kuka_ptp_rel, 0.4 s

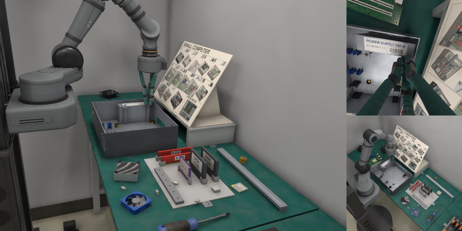R joints -56 55 22 116 -12 49 27, 468 140 102, 0 0 -100, 62 79 0, 8. Torso joints 717. Base. Camera 104 -1002 491, 37 86 -35, 93 -37 5

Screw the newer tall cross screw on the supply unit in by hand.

PTP_REL {A1 -4.23, A2 5.28, A3 1.44, A4 -2.53, A5 -0.31, A6 1.12, A7 46.49}
GRIP(0.4)
